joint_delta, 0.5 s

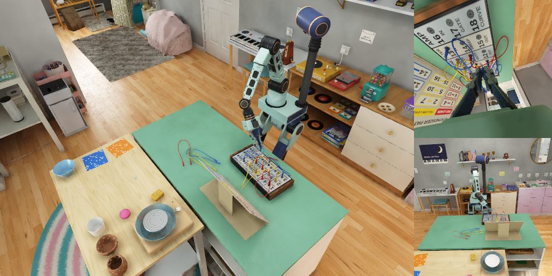R joints -9 20 0 130 64 39 51, 404 222 156, 6 58 -81, -99 11 0, 8. Torso joints 346. Base. Camera 1296 1012 1342, -40 -61 -68, -81 59 -6

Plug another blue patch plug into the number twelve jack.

R548581552556743467252492
